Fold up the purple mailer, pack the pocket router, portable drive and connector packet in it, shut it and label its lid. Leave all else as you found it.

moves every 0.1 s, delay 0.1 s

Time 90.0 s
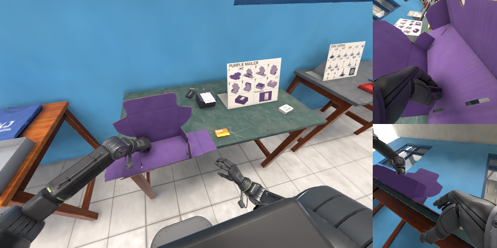C548 R542657313428543555475411537065t512500605i517578607m503579605r489579602l477579590e609604243 L448647334484596521422501437000t513467604i516456604m503458605r489458601l477457591e395600250

Ri501504498
Ri501503498
R499501501500500500500i501503498
Ri500503498
Ri500504498
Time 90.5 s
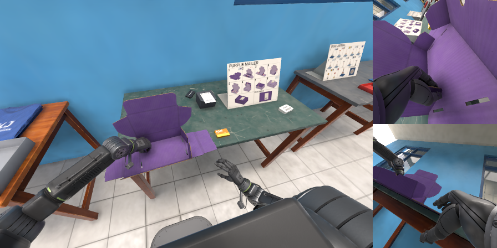C548 R542657313428542555476410537065t512500605i518578607m503579605r489579602l477579590e609605244 L448647334484596521422501437000t513467604i516456604m503458605r489458601l477457591e395600250

Ri500504498
Ri500504498
Ri500504498
Ri500504498
Ri500504498
Ri500503498
Ri500503498
Ri500503498
Ri500504498
Ri500504498
Ri501504498
Ri501504498
Ri501503498
Ri500503498
Ri500503498
Ri500504498
Ri500504498
Ri500504498
Ri500504498
Ri500503498
Ri500503498
Ri500503498
Ri500504498
Ri500504498
Ri501504498
Ri501504498
Ri501504498
Ri500504498
Ri500503498
Ri500503498
Ri500503498
Ri500504498
Ri500504498
R498502503i500504498
R497509513500498500500i500503498
R495517524500497500500i500503498
R493521532500496500500i500503498
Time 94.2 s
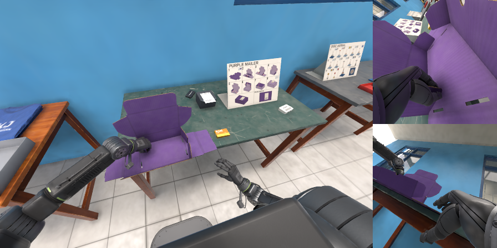C548 R542659316427541554476410536065t512500605i517578607m503579605r489579602l477579590e607607246 L448647334484596521422501437000t513467604i516456604m503458605r489458601l477457591e395600250

R492519536i500504498
R491511536499498499500i501504498
R491500536t500498500i500507498m500502500r500502500l500503499
R495482534496500498500i500505498
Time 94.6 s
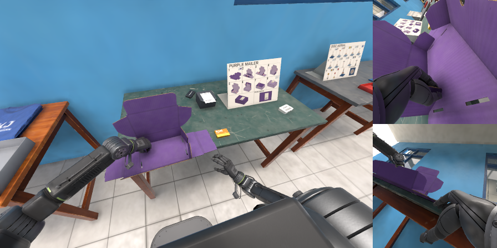C548 R539664326425541552475410535066t512500605i517578607m503579605r489579602l477579590e601613255 L448647334484596521422501437000t513467604i516456604m503458605r489458601l477457591e396600250

R498465530493500498500t500495500i500506498m500505500r500505500l500505498
R497452517489501499500i500504498
R491445508487501502500t500495499i500506498m500507500r498512499
R481445498485502505500m500508500r498518500l498504498
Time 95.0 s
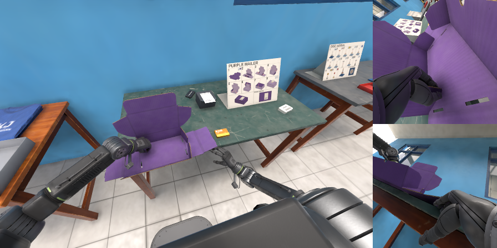C548 R538651334426547549475414544074t512495605i517580607m503583605r491576603l477583588e608605256 L448647334483596522422501437000t513467604i516456604m503458605r489458601l477457591e395600250

R472449487484503507500t500497499i501507498m500508499r498513499l499503498
R465453481483506509500i501508498m500504500r499505500
R459458479483508509500t500497500i502511497r499503500l499503498
R453466478484512507500i502511496m500499500
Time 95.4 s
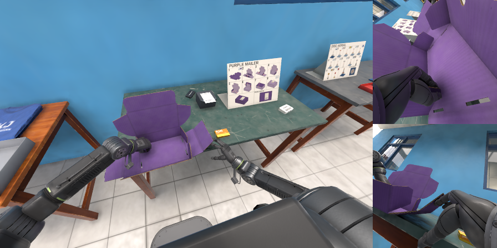C548 R529636329425549544485422561081t512492604i517585605m503590605r489589602l477584588e610603247 L448647334484596521422501437000t513467604i516456604m503458605r489458601l477457591e395600250

R450474478486516503500i502508497
R448481480489519500500
R449485485493519497500t500502501i501499500m500498500r500497500l500501499
R451487496498511493500i501496501m500498500
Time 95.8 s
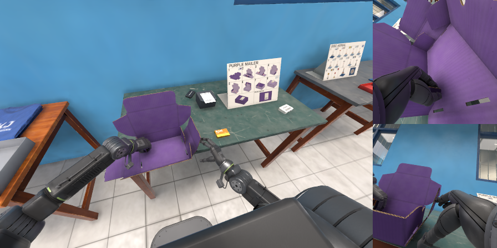C548 R513629322433554551499431572081t512490604i518590604m503588605r489589602l477584588e581620221 L448647334484596521422501437000t513467604i516456604m503458605r489458601l477457591e396600250

R456489508502502489500t500503501m500496500l499500500
R463492515505494485500t500505501i500499500m500498500r500498500l499501499
R470496516506488483500t501514503i500496501m500495501r500495500l499499501
R479501511505483484500t501529503i500489502m500492501
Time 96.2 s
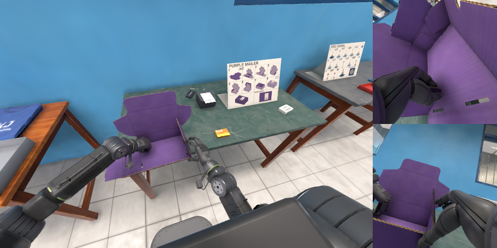C548 R502626324440560553492429570079t512493604i517584606m503585605r489586602l477582589e564626222 L449647334484596521422501437000t513467604i516456604m503457605r489458601l477457591e396600250

R486505506502480485500t501525503i501491502m500493501
R490508502500478486500t501514501i501497501m500496500r500497500l500499501
R491510500498478486500t501499499i501503499m500501499
R489511499497478486500t500493499i501504499m500503499
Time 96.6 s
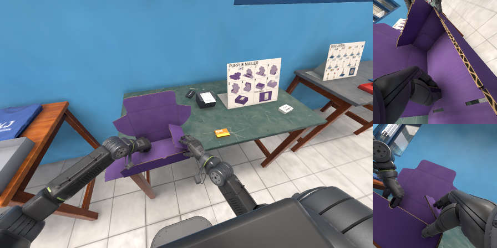C548 R497628325440570540462432563056t512509607i516577607m503578606r489580602l477580590e577626237 L448647334484596521422501437000t513467604i516456604m503457605r489458601l477457591e395600250

R489511499496479485500m500502500r500498500l500499500
R496509500496481484500t500498499r500498500l500499500
R504507502496483482500m500499500r500498500
R510506504496485481500i501499500
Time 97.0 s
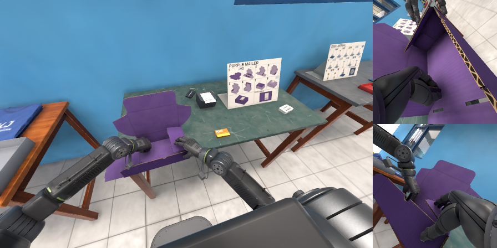C548 R495631324445579526441441555065t512504606i517581606m503581606r490578602l478577591e588622253 L449647334484596521422501437000t513467604i516456604m503457605r489458601l477457591e396600250

R510506505497488484500
R507504504t500502500i500497500m500496500r500503500l499506498
R504503502498496495500t500503500i500496500
R501501501t499492499i500500499m500498500r500503500
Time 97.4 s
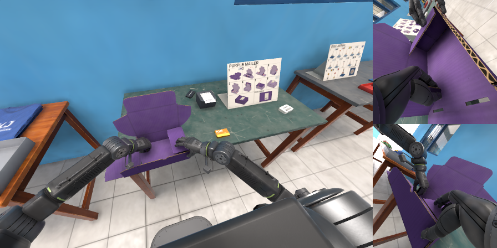C548 R498633325456588518426453549062t514506606i517579606m503582605r490580602l477579590e593618262 L449647334484596521422501437000t513467604i516456604m503457605r489458601l477457591e396600250

Rt499490498
Rt499489498i500502499
Rt499495499 L499501501500500500500
Rt500499500
